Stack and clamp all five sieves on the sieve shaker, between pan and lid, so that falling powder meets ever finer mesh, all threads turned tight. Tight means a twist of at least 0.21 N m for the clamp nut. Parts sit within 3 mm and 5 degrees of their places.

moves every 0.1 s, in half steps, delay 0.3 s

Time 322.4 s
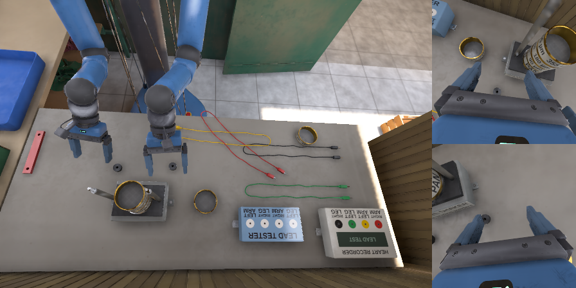C567 R412677308492581442401500514094e397667411 L481664293507577436401500489094e489653402

L568536467503492500500
L548524473501494501500
L525512484500496500500
L507502495
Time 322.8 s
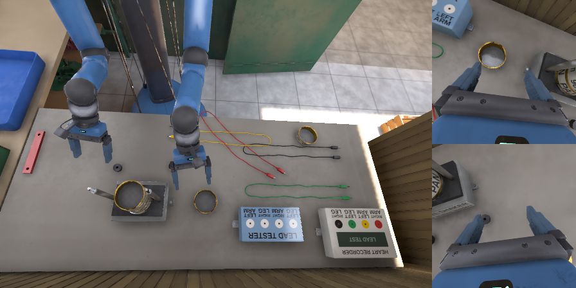C567 R412678308492581442401500514094e397667411 L500675285512578439402500481094e496651398

hold
hold
hold
hold
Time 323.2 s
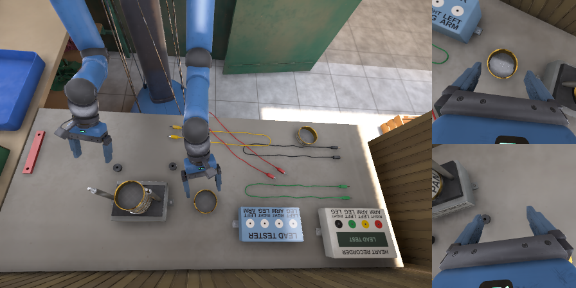C567 R412678308492581442401500514094e397667411 L507678281514579440403500478094e498649395

L505514491
L509528481
L510538474
L508540473
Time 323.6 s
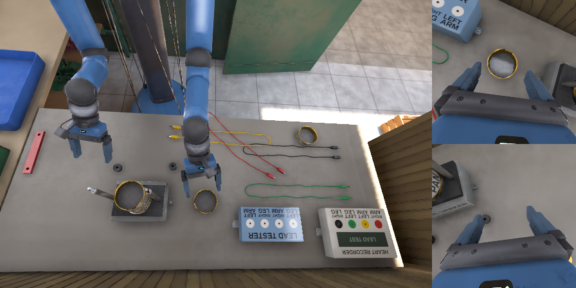C567 R412678308492581442401500514094e397667411 L507679281514579440403500478094e498649395

L507538477
L506530481
L502516491
L500502497
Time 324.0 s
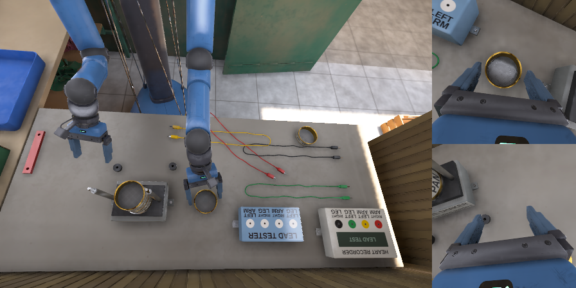C567 R412678308492581442401500514094e397667411 L509687276514579440403500478094e499646391

hold
L499500501500500500460
L499500501500500500460
L500502500500500500460
hold
L500498500500500500460
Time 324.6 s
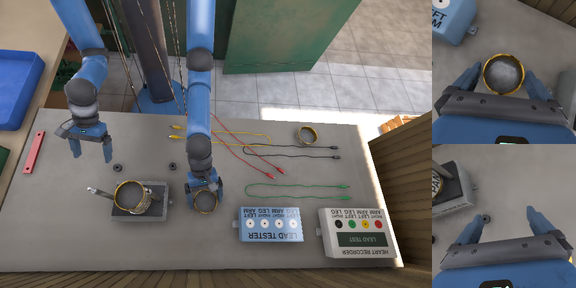C567 R412678308492581442401500514094e397667411 L509690274514579440403500478094e499644389

L500498500500500500460
L500498500500500500490
L499498501500500500490
L499498501500500500490
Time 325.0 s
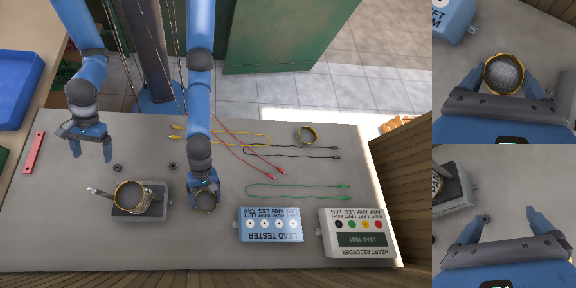C567 R412678308492581442401500514094e397667411 L509691274514579440403500478080e499644389

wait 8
L500498500
hold
hold
hold
L499472501
L495444503
L482424511500502500500
L466414520500504500500
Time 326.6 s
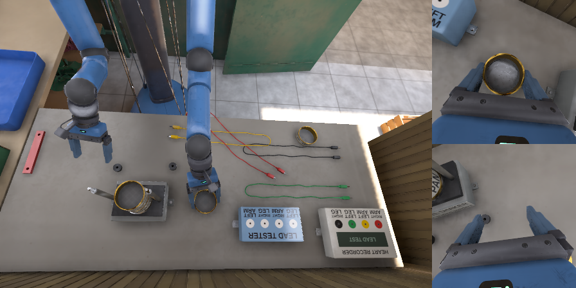C567 R412678308492581442401500514094e397667411 L509691274514579440403500478080e499643389

L446418530500506500500
L434428535500508500500
L428434538500510500500
L426436541500510500500
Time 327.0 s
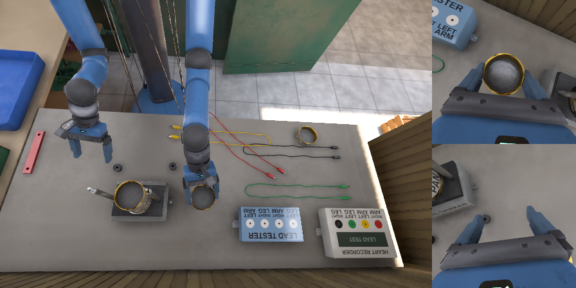C567 R412678308492581442401500514094e397667411 L505675276513579440402500479080e498645390

L424438540501510501500
L421438537501510501500
L420440533500510500500
L417444527500510500500
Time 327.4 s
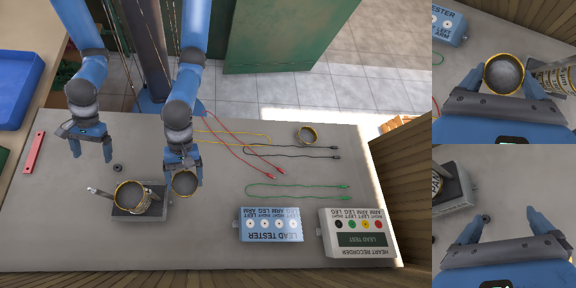C567 R412678308492581442401500514094e397667411 L490660285509578439401500486080e492647393

L410450516501510499500
L408460504501510499500
L420476493500510500500
L443490486
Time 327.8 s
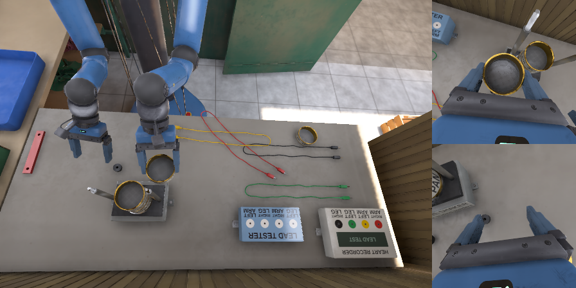C567 R412678308492581442401500514094e397667411 L472647292504579438400500494080e485646393

L470496489499504501500
hold
hold
hold
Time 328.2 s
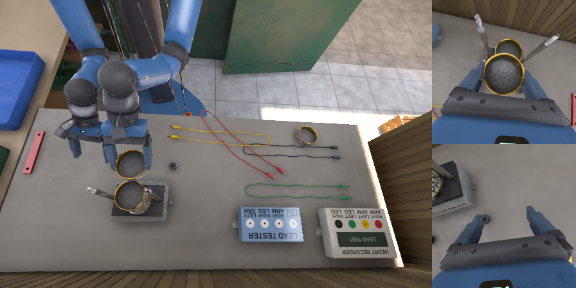C567 R412678308492581442401500514094e397667411 L455641291501579439400501500080e477640389

L500506482
L500512457
R499500499 L500514443
L501516439500500500500
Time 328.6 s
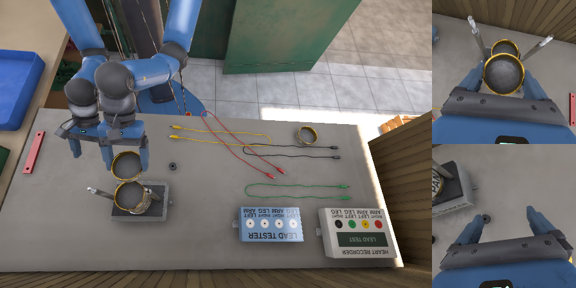C567 R412678308492581442401500514094e397667411 L454641291499579438400500501080e476640389

L501522448
L501524460
L500522479
L498518493
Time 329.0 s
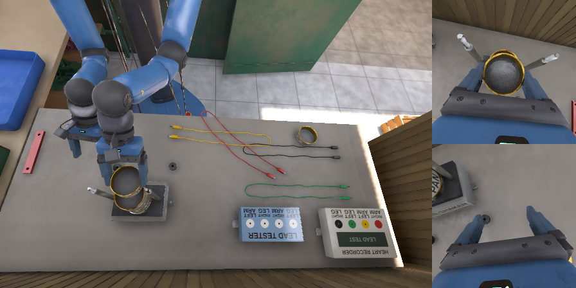C567 R412678308492581442401500514094e397667411 L454645279500579439400500501080e476634383

L500512500
hold
hold
L500500500500500500510
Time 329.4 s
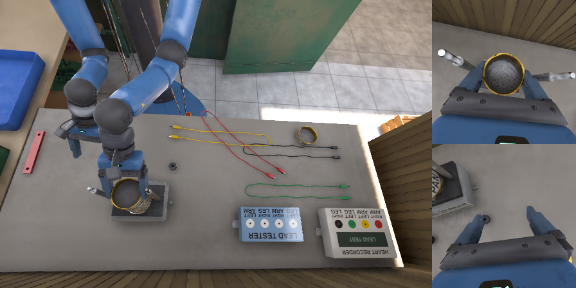C567 R412678308492581442401500514094e397667411 L454650274500579439400500501080e477632381

L500500500500500500507
hold
hold
hold
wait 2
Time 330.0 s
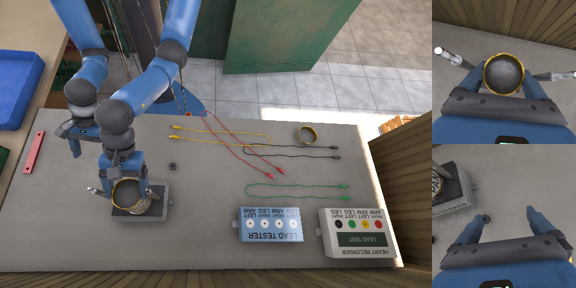C567 R412678308492581442401500514094e397667411 L454650274500579439400500501082e477632381

hold
L499490528
L500480557
L504476576500498500500
L512476583500496500507
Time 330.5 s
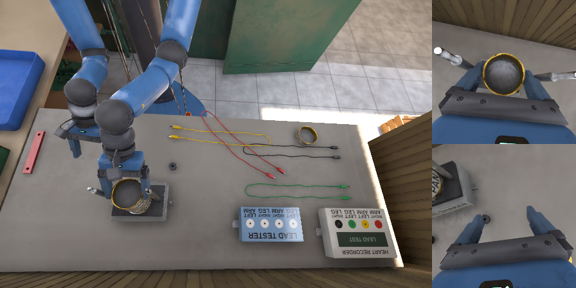C567 R412678308492581442401500514094e397667411 L454650274500579439400500501087e477632381

L539490573500492500500
L571506556501488499500
L593518543503484500500
L604522537501480501500
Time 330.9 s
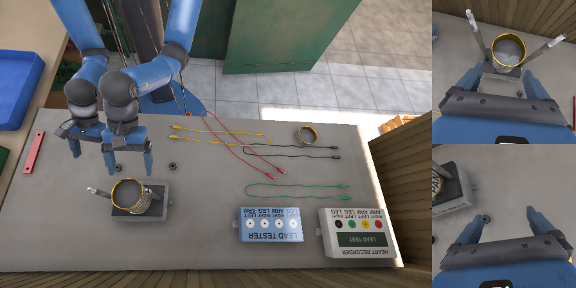C567 R412678308492581442401500514094e397667411 L456645291501578438400500499087e477641390

L605522535500480500500
L604522537501480499500
L603522538501480499500
L604522537500480500500
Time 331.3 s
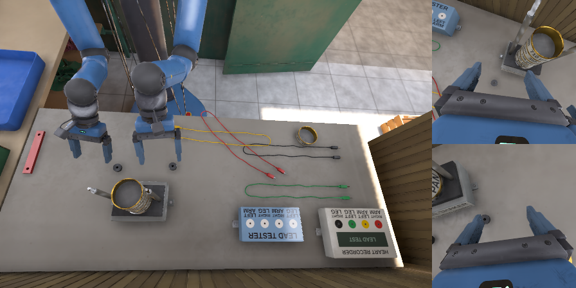C567 R412678308492581442401500514094e397667411 L477649300508579439401499486094e485649398

L604522537500480500500
L604522537500480500500
L603522535500480497500
L603522535500480497500
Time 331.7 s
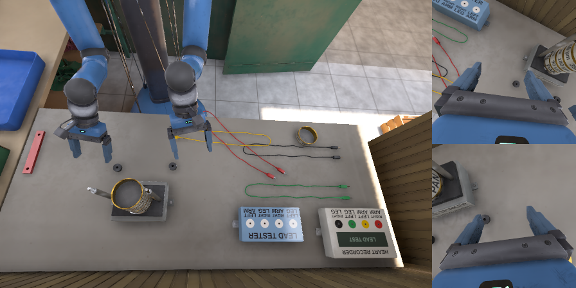C567 R412678308492581442401500514094e397667411 L500654308517579441404500471094e494655405

L603522538500482500500
L603520538500482500500
L604522537501480499500
L603522535501480499500
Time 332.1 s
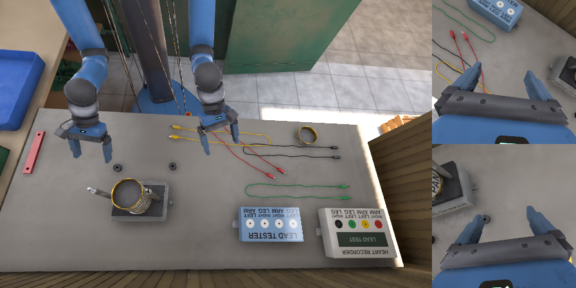C567 R412678308492581442401500514094e397667411 L523659316526579444410500457094e501659413

L601522537500480500500
L601522537500480500500
L603522538500480500500
L603522538501480499500
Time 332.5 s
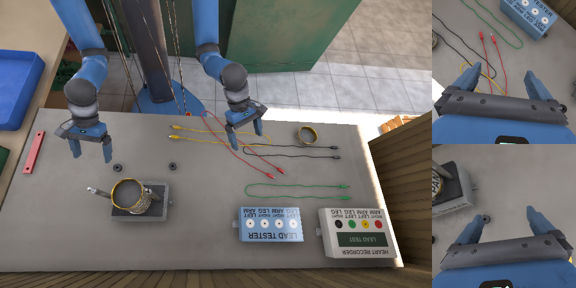C567 R412678308492581442401500514094e397667411 L546664324534579449417500445094e507661418

L603522538500480497500
L601520537499480499500
L601520537500480500500
L601520537500482500500
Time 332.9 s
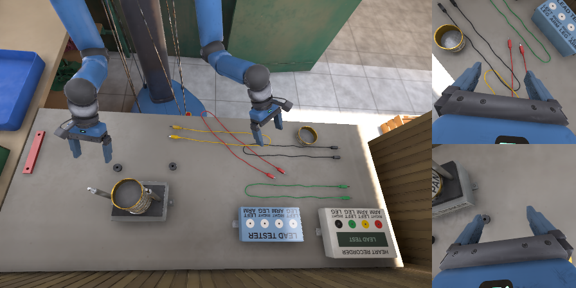C567 R412678308492581442401500514094e397667411 L569669332541579455426500433094e512661421

L603520538501482499500
L598520537501480499500
L582516531499484499500
L562512523499488499500
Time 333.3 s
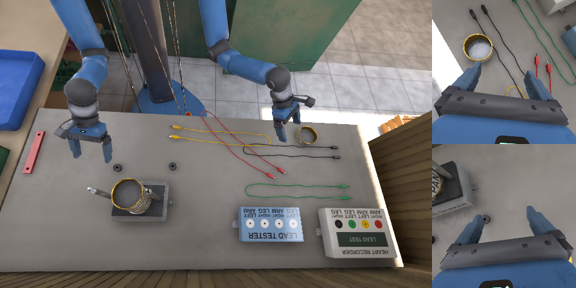C567 R412678308492581442401500514094e397667411 L592674340547579461436500423094e519660422

L532506512
L507500504
hold
hold
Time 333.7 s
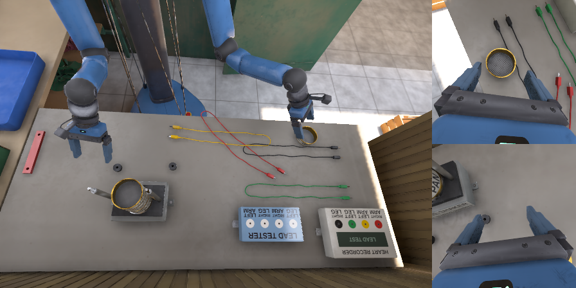C567 R412678308492581442401500514094e397667411 L609678346551579466445500416094e526658421

L500500500
hold
hold
L500500500
hold
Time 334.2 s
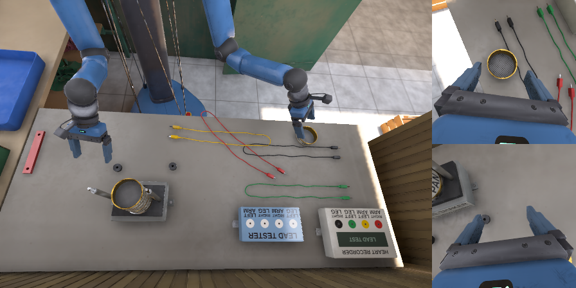C567 R412678308492581442401500514094e397667411 L609678346552579466445500416094e526658421

L500500500
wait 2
L508514497
L519530493
L525538490500498500500
L523542489
L521538489
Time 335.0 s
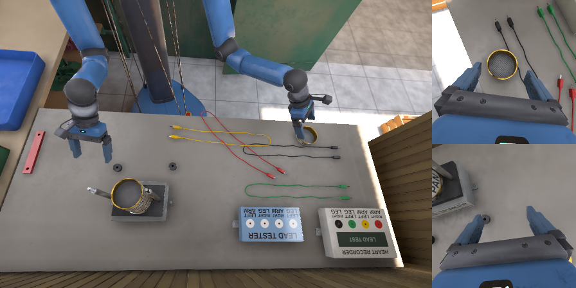C567 R412678308492581442401500514094e397667411 L610679346552579466445500416094e526657421

L516530491
L508516494
hold
hold
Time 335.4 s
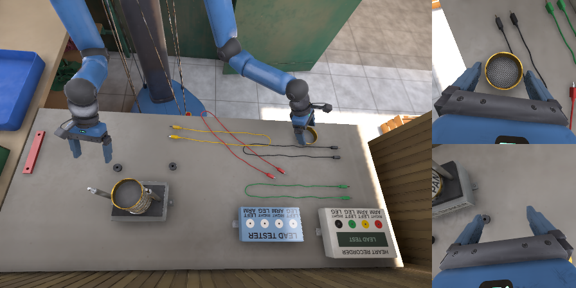C567 R412678308492581442401500514094e397667411 L615688344552579467446500416094e529656419

L499500501500500500460
L500500500500500500460
L500500500500500500460
hold
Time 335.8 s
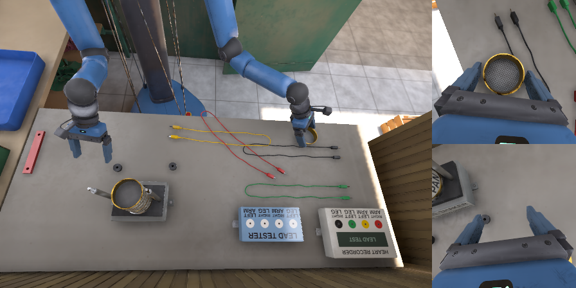C567 R412678308492581442401500514094e397667411 L616690343552579467446500416094e529655418

L500500500500500500460
L500500500500500500490
L500500500500500500490
L500500500500500500490
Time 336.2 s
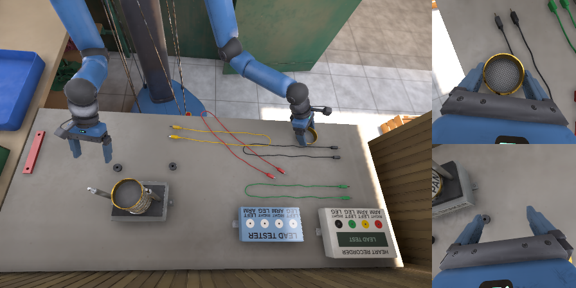C567 R412678308492581442401500514094e397667411 L616690343552579467446500416081e529655418

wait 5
L497472500
L491444498500502500500
L470428489500506500500
L442428481500510500500
L421442472500514500500
L406462467500518500500
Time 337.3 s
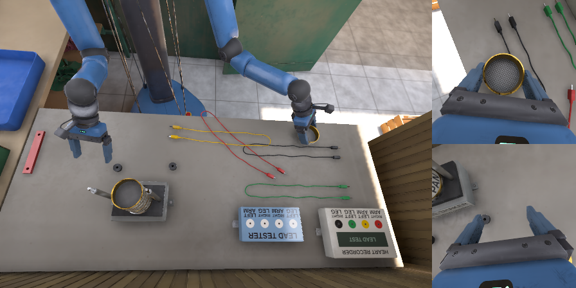C567 R412678308492581442401500514094e397667411 L615685343552579466445500416081e530655418

L399472466500518500500
L397474465500518500500
L397472465500518500500
L399474466501520501500
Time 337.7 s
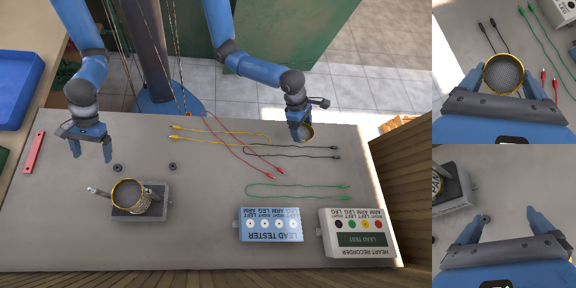C567 R412678308492581442401500514094e397667411 L599672337548579461437500422081e524657417

L397474465500520500500
L397474465499518501500
L397474465499518501500
L397472465500518500500
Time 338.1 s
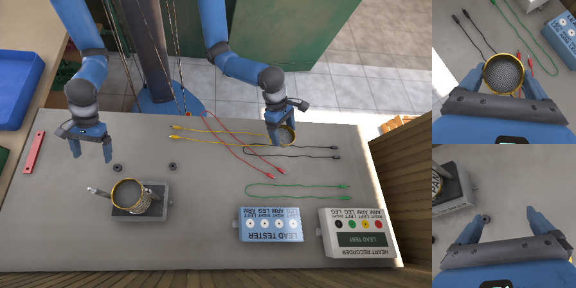C567 R412678308492581442401500514094e397667411 L576666330542579455427501432081e517659417

L399472466500518500500
L399474466501518501500
L399474466501520501500
L399472466499520501500
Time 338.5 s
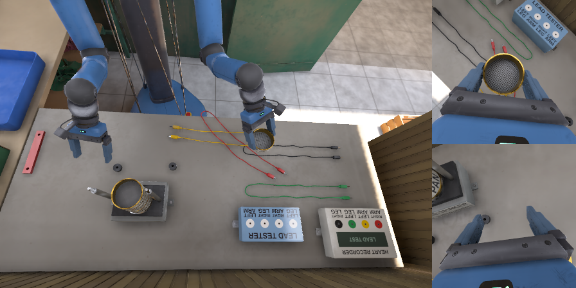C567 R412678308492581442401500514094e397667411 L553660322536579450418500443081e510659414

L398472467499518501500
L398472467500518500500
L399474466500518500500
L399474466499518501500
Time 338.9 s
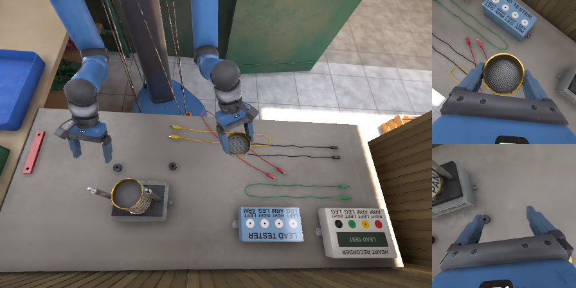C567 R412678308492581442401500514094e397667411 L531655315528579445411500455081e504657409

L398474467500518500500
L398472467500520500500
L398472467499520501500
L398472467499518501500
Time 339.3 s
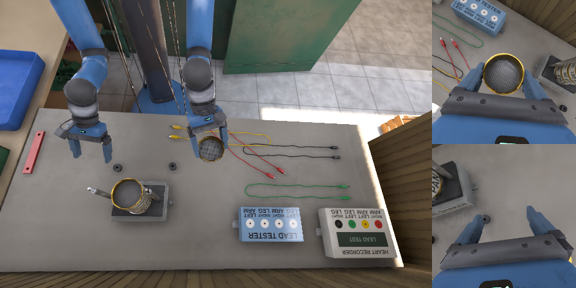C567 R412678308492581442401500514094e397667411 L508649307520579442405500467081e497654403

L398472467500518500500
L399472469500518500500
L399474469500518500500
L402474469499518501500
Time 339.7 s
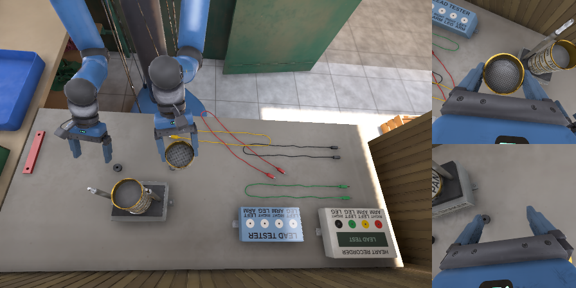C567 R412678308492581442401500514094e397667411 L485643300512579440402500481081e489648396

L416476473499516501500
L438482482500512500500
L468490490
L491496498
